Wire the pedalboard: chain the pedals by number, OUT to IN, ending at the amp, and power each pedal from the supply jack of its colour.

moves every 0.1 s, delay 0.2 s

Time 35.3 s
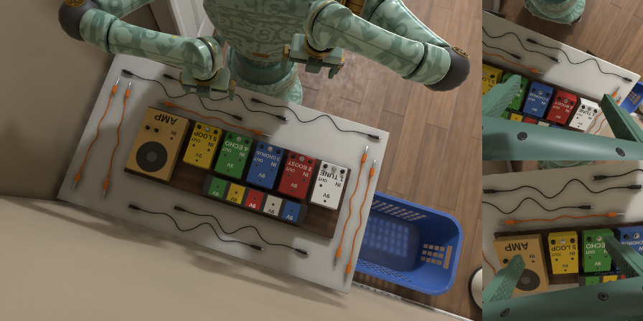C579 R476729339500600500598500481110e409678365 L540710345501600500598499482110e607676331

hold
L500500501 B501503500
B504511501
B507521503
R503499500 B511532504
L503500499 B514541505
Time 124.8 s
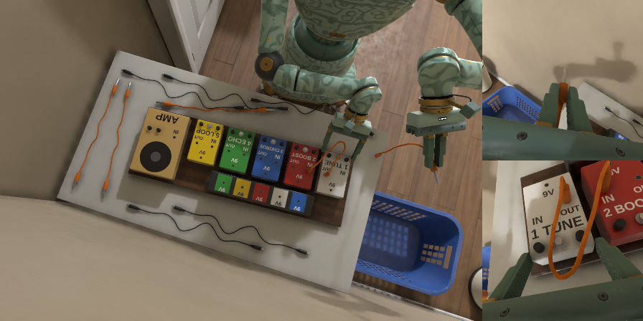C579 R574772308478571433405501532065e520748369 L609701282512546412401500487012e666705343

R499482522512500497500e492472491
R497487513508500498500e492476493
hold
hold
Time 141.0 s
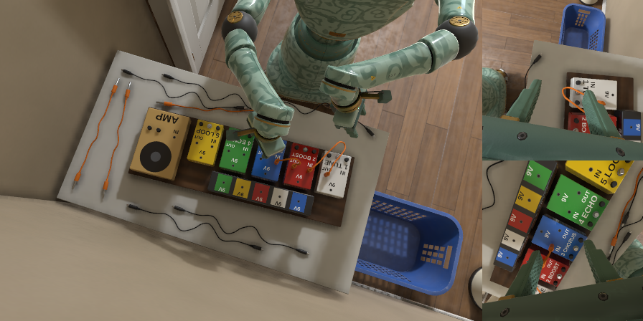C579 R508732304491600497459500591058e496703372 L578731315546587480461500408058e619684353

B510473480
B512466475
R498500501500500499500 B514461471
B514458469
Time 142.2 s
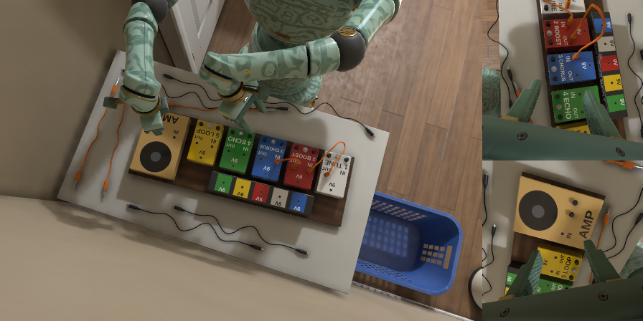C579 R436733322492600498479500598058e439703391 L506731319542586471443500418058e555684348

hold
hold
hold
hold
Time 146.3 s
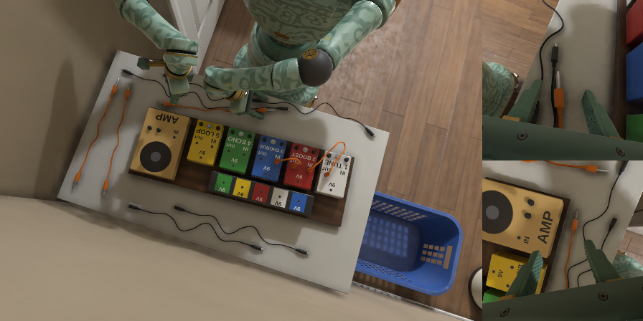C579 R445745348470595493478500598058e420706409 L518781345568571484477500403029e544708348

L501505500
L500505501
L500505501
L500505501
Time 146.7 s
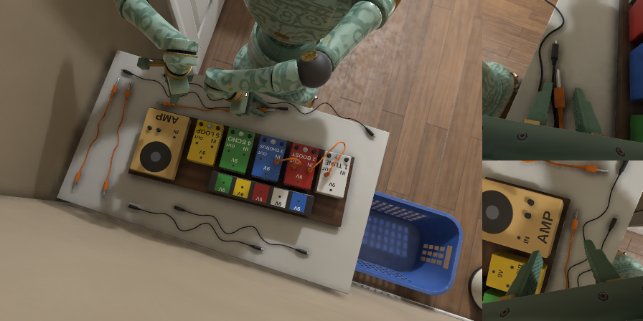C579 R445745348470595493478500598058e420706409 L518784344568571484477500403029e544710347

L500505501
L500505500
L500505500
L500499500
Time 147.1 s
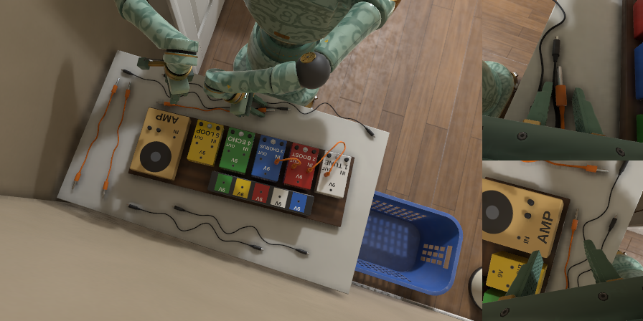C579 R445745348470595493478500598058e420706409 L518785345568571484477500403029e543711348

hold
hold
hold
L501500501
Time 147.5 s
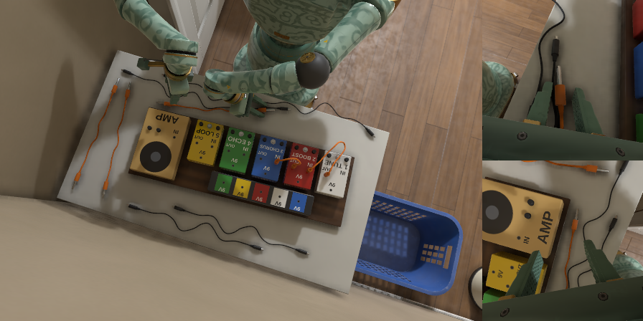C579 R445745348470595493478500598058e420706409 L518785344568571484477500403029e543711348

hold
L500498500
L500496500
L500496501500500500471
L501498501
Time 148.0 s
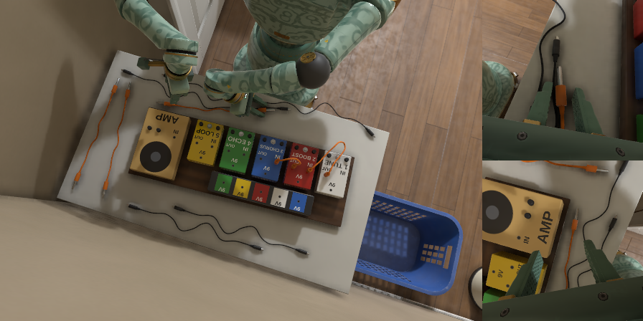C579 R445745348470595493478500598058e420706409 L518785344568571484477500403029e543710348

hold
hold
R501504502499500503500 L500497504501501505500
R501513504498500507500 L501492510503504514500
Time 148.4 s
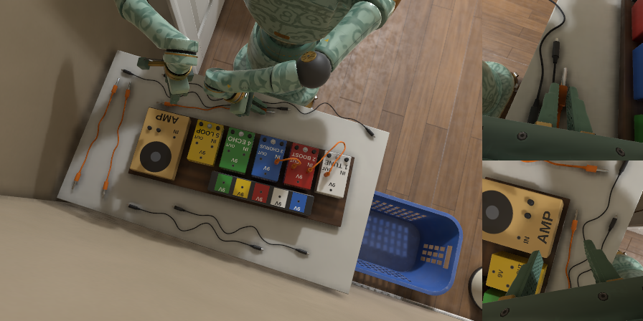C579 R445745348470595493478500598058e420706409 L518784345568571484477500403012e544710348

R501519505497500511500 L501487514505505520500
R501521506497500512500 L501484516506505522500
R501522506497500512500 L500485516506504522500
R501522506497500512500 L500487515507503522500
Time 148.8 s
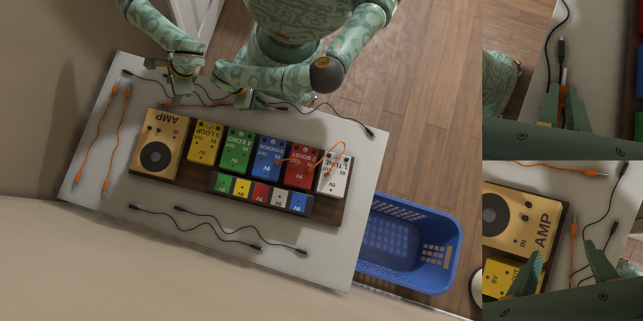C579 R445751349458590490478500598058e420709408 L518781349550586485472500404012e557705338

R501522506497500512500 L500490514508503522500e542513482
R501523506497500512500 L500493514508502522500e543520484
R501525506497500511500 L500495513507500521500
R501527505498501510500 L500497512506500518500
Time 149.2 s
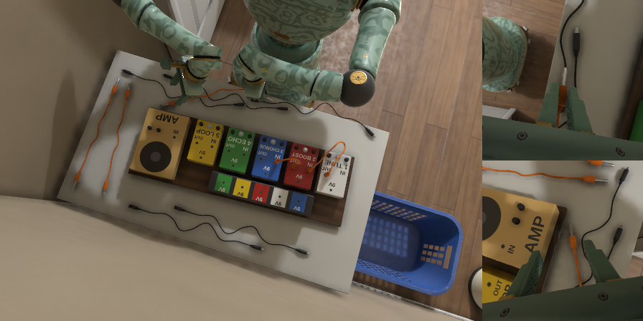C579 R445761352442581487478500598058e422711405 L518775356517598494467500406012e576709330

R501529504499501508500e509507488 L500498509504500513500
R501532503499500505500 L500499506503500509500
R500526502 L500499503502500505500
R500512501
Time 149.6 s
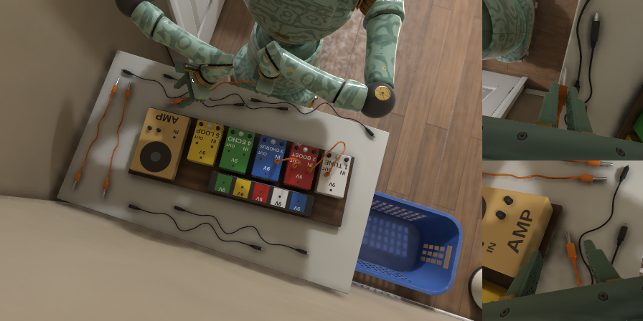C579 R446774353431571485479500598058e426716400 L518774360493600502467499406012e587716327

hold
R501499501500500500500 L500500501
hold
hold
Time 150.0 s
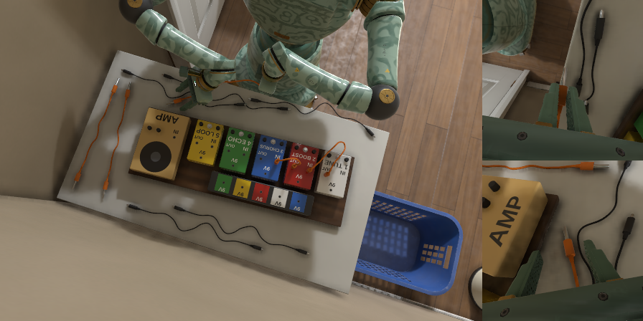C579 R446779354431571485478500598058e426719400 L518774361490599503467500406012e588716327

hold
R493501504
R486503508
R489502507
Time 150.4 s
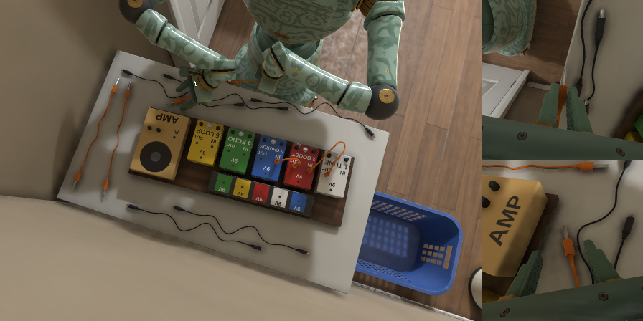C579 R445779354431571485478500598058e425719401 L518774361490599503467500406012e588717327

hold
hold
hold
R500500500
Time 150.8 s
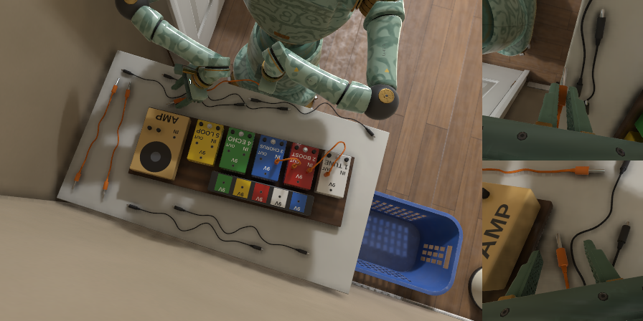C579 R442780356431571485478500598058e423720404 L518774361490599503467500406012e588717327

R500501500500500500473
R500503500
R501504501
R501505501
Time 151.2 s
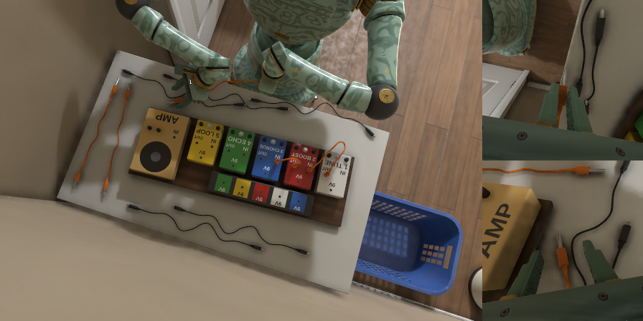C579 R442781356431571485479500598031e423720404 L518774361490599503467500406012e588717327

R501505501
R500505500
R500505500
R500505500
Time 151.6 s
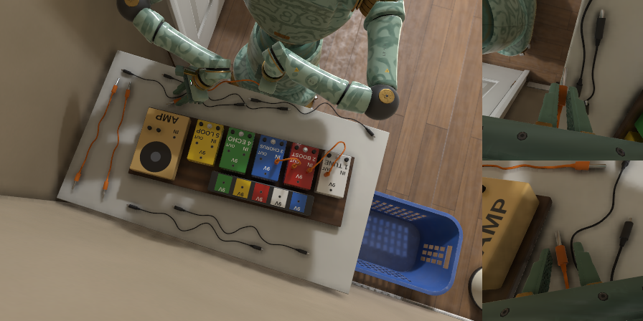C579 R442783356431571485478500598031e423722403 L518774361490599503467500406012e588717327

R500505501
R500505501
R500499501
hold
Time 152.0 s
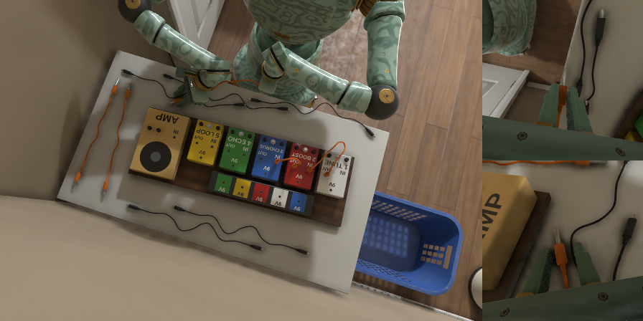C579 R442785356431570485478500598031e424723403 L518774361490599503467500406012e588716327

hold
hold
hold
hold
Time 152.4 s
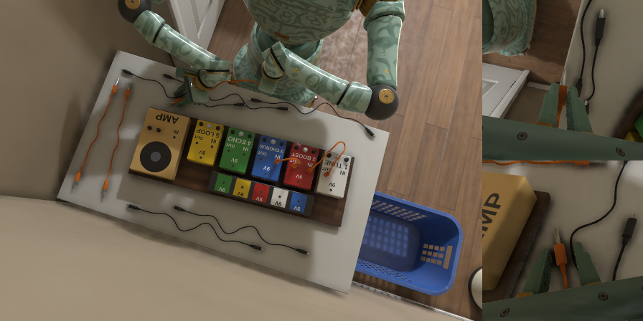C579 R442785356431571485478500598031e423723403 L518774361490599503467500406012e588717327

R500498500
R500496500500500500469
hold
hold
hold
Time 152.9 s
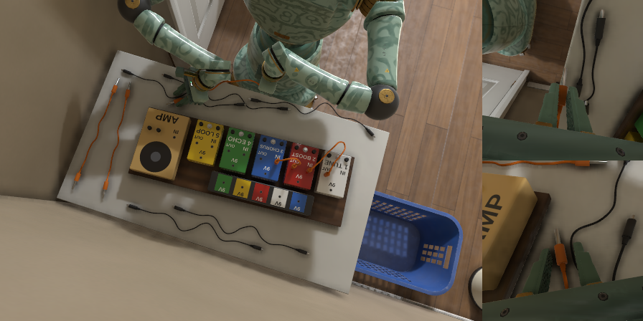C579 R442784356431571485478500598015e423723404 L518774361490599503467500406012e588716327

R502494500500501498500 L501495499500499501500
R507469495502505489500 L502473492501492506500
R512442489504509479500 L503450485503485512500
R518430485504511473500 L505441479503482514500
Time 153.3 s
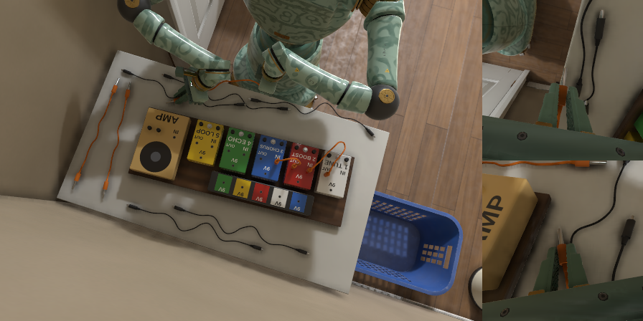C579 R442782356433573487480500598012e423719404 L518772360489599503469500405012e591714327

R521431482503513471500 L505443474502481515500
R527436474502514471500e513470492 L505448464500478515500
R534443467500515471500 L507454455499475515500
R540451461498517471500 L508459446497472515500
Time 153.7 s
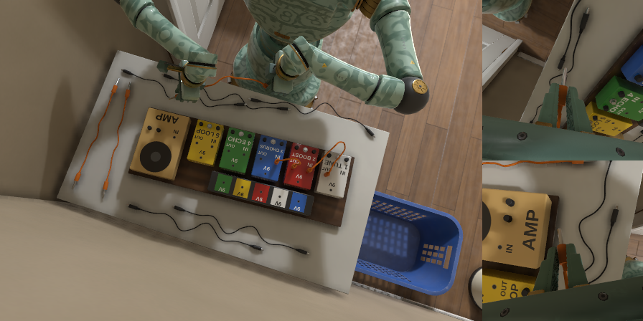C579 R450753348467594499499501600012e425702404 L519747349467594500497499400012e608704329

R544455457496519471500 L509462440495470515500
R546457455493519471500 L509464437493470515500
R546458454491520471500 L510465437492470514500
R546458453489520472500 L510464436490469513500
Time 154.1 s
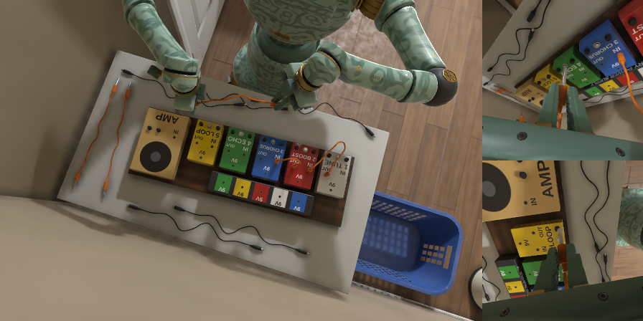C579 R467731329510599498525500597012e437695394 L523730324451584478540499408012e620701332

R543461456488518474500 L509466440490471511500
R526476473492512484500 L505479464493482507500
R509492490 L501493489
R501500499 L499499500
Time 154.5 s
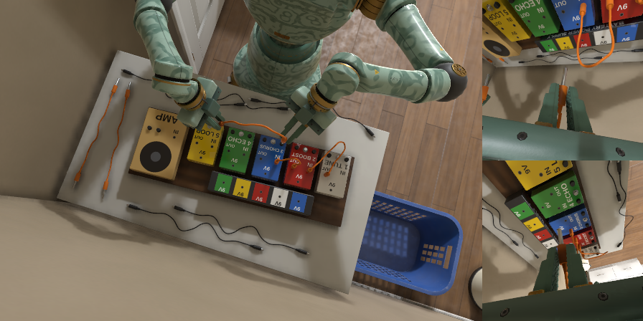C579 R486714310543587476550499587012e446695388 L526716298453571448574500433012e620698333

hold
hold
hold
R500501501
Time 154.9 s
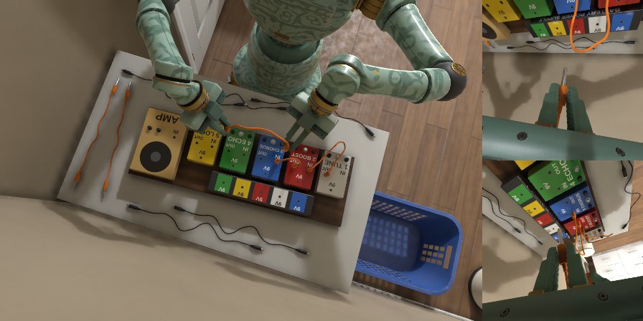C579 R486713309544586473552500585012e446695388 L526715297453570445576499435012e620698333

L500500501
hold
hold
hold
R514507495496504494500 L486506505
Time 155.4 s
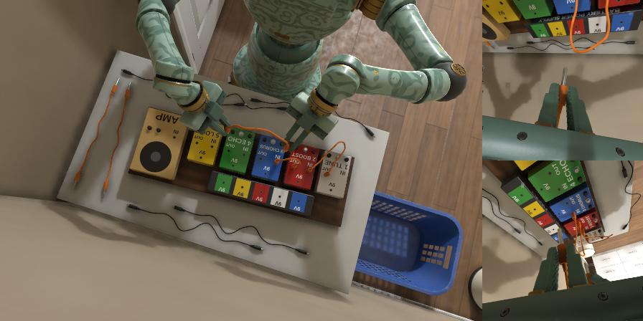C579 R486714309544586473552500585012e446695388 L526715297453570445576499434012e620698333

R527515489492508488500 L472514508
R524526490493508489500 L472526506
R518536493496506493500 L480537504499500500500
R512547496499503498500 L489547503
